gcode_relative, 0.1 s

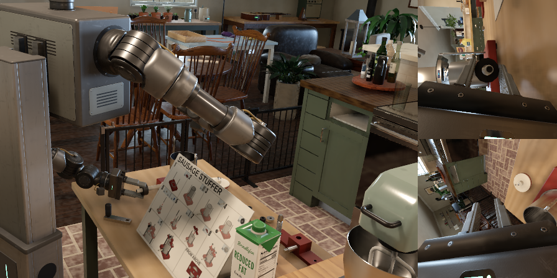R 545 -190 320, 82 0 -58, -58 0 -82, 29. L 367 1 57, 51 -85 -16, 10 24 -97, 45. Base. Camera -721 -1045 852, 77 53 -36, 59 -80 7

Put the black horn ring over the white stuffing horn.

T2 G91 G1 X8.7 Y-3.9 Z0.2 A0.0 B0.0 C0.0 S34.8
